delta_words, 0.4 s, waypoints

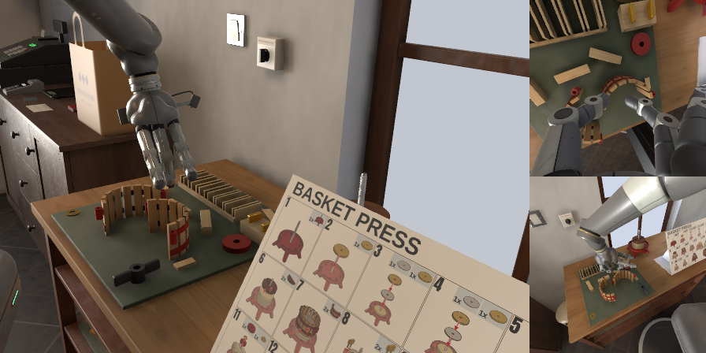R -191 372 909, 22 96 -17, 33 -24 -91, 25, tips 0 -25 176, 30 123 159, 0 23 178, -30 122 160. Base. Camera 1316, 1 38 93, 100 -3 0

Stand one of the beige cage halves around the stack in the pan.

R left 26 down 5 away 8 tipnear 1 cw 13 tipright 2 open 1t500500500i500502498m500500500r500504496 B500500500
